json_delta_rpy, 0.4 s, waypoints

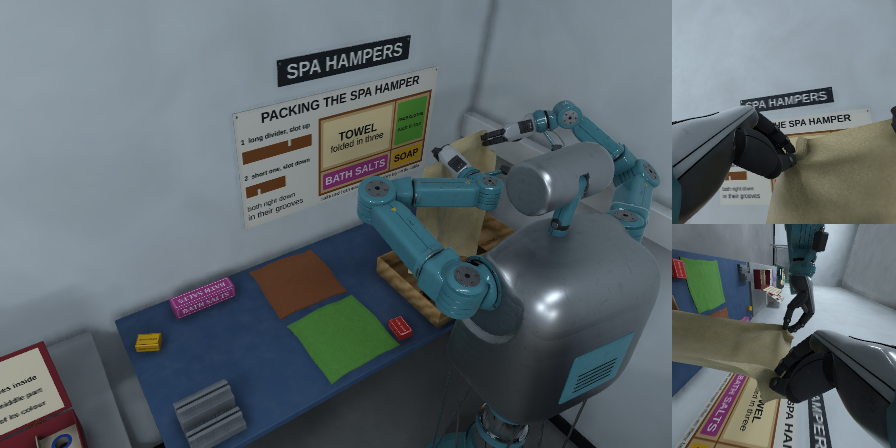R 491 -184 509, 75 28 -59, -20 96 20, 3, tips 19 39 123, 21 58 125, 4 57 125. L 468 -11 501, 79 -34 -51, -61 -46 -64, 0, tips 16 -41 122, 21 -56 125, 4 -54 124. Base. Camera -518 819 1200, 72 -36 -60, -43 -90 2

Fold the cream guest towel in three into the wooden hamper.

{"right": {"position": {"x": -21.6, "y": -4.5, "z": -34.3}, "rotation": {"roll": -1.1, "pitch": 2.6, "yaw": -0.1}, "grip": 0.00, "thumb": {"thumb_x": -1.6, "thumb_y": 10.5, "thumb_z": -4.1}, "index": {"index_x": -0.5, "index_y": -9.6, "index_z": -3.7}, "middle": {"middle_x": 0.4, "middle_y": -2.4, "middle_z": -1.8}}, "left": {"position": {"x": -22.9, "y": -2.9, "z": -40.1}, "rotation": {"roll": 0.2, "pitch": 0.9, "yaw": -0.1}, "thumb": {"thumb_x": 1.0, "thumb_y": -10.2, "thumb_z": -3.9}, "index": {"index_x": -0.7, "index_y": 8.9, "index_z": -3.6}, "middle": {"middle_x": 0.2, "middle_y": 1.5, "middle_z": -0.9}}, "base": {"forward": 0.1, "left": 0.1, "turn_left": 0.0}}
